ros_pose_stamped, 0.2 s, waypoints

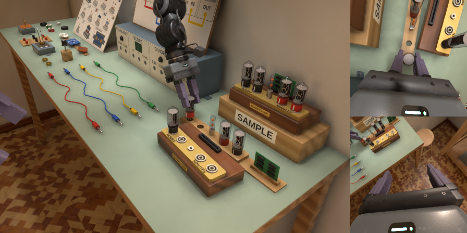R 357 -28 1132, 26 59 -76, 90 -43 -2, 94. L 190 458 942, 49 0 -87, 0 -100 0, 29. Base. Camera 776 -32 1381, -68 50 -54, 59 81 0
right_pose: {position: {x: 0.3571, y: -0.0276, z: 1.1317}, orientation: {x: -0.796, y: -0.497, z: -0.286, w: 0.192}}
right_gripper: {position: 0.0940}
left_pose: {position: {x: 0.1898, y: 0.4582, z: 0.9419}, orientation: {x: 0.968, y: 0.001, z: 0.253, w: 0.000}}
left_gripper: {position: 0.0291}
base: {forward: 0.0000, left: 0.0000, turn_left: 0.000}

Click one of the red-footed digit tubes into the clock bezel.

right_pose: {position: {x: 0.3573, y: -0.0271, z: 1.1318}, orientation: {x: -0.796, y: -0.497, z: -0.286, w: 0.192}}
left_pose: {position: {x: 0.2383, y: 0.4280, z: 0.9853}, orientation: {x: 0.968, y: 0.001, z: 0.252, w: 0.000}}
left_gripper: {position: 0.0000}
base: {forward: -0.0003, left: 0.0003, turn_left: 0.000}
